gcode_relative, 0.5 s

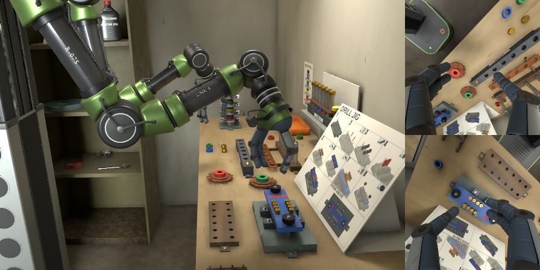R 593 -195 196, -5 -8 -100, -64 77 -3, 49, tips 0 -34 145, 12 33 147, -12 33 147. L 482 297 201, 0 0 -100, 77 64 0, 78, tips 0 48 146, 12 -47 147, -12 -47 147. Base. Camera 410 -1038 531, 2 96 -29, 100 -3 -4

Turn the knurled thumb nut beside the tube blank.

T1 G91 G1 X18.6 Y-34.4 Z-44.9 A2.3 B-2.1 C-34.8 S41.6
T1 M100 (thumb) 0.0 2.3 -0.4
T1 M100 (index) 0.0 -2.9 -0.4
T1 M100 (middle) 0.0 -2.9 -0.4
T2 G91 G1 X0.0 Y0.0 Z0.0 A0.0 B0.0 C0.0 S78.8
